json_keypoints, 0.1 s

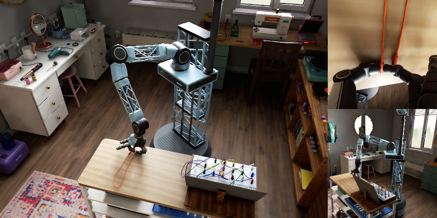R 616 211 8, 12 -17 -98, 58 -79 21, 5, tips 0 -17 158, 30 120 161, 0 11 160, -30 120 162. Base. Camera 1189 1318 1410, -46 -62 -63, -80 60 0
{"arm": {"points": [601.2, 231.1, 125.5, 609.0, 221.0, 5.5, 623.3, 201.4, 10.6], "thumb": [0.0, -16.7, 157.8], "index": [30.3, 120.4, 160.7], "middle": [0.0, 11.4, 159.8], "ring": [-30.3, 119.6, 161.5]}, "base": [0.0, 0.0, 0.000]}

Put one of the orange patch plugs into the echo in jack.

{"arm": {"points": [601.4, 231.3, 140.8, 610.6, 219.3, 21.3, 622.1, 203.5, 25.5], "thumb": [0.0, -13.7, 156.3], "index": [30.3, 115.1, 164.5], "middle": [0.0, 5.5, 156.8], "ring": [-30.3, 117.3, 163.1]}}
